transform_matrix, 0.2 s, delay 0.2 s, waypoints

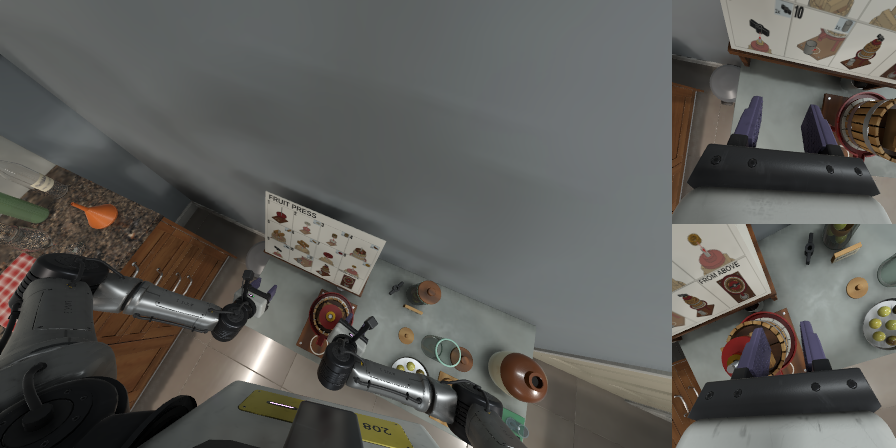R 187 -53 272, 51 -24 -83, -43 -90 0, 39. L 242 259 241, 63 -13 -77, -21 -98 0, 50. Base. Head 11 69. Camera 215 11 1023, 36 7 -93, 19 -98 0
right matrix: 0.749 -0.427 0.507 0.187 -0.354 -0.904 -0.238 -0.053 0.560 -0.001 -0.828 0.272; gripper: 0.039
left matrix: 0.750 -0.209 0.628 0.242 -0.160 -0.978 -0.135 0.259 0.642 0.000 -0.767 0.241; gripper: 0.050
base: 0.000 0.000 0.000
head: 0.195 1.199

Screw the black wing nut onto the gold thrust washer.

right matrix: 0.635 -0.685 0.358 0.191 -0.598 -0.729 -0.333 -0.072 0.489 -0.002 -0.872 0.267
left matrix: 0.746 -0.213 0.630 0.242 -0.164 -0.977 -0.136 0.259 0.645 -0.001 -0.764 0.241
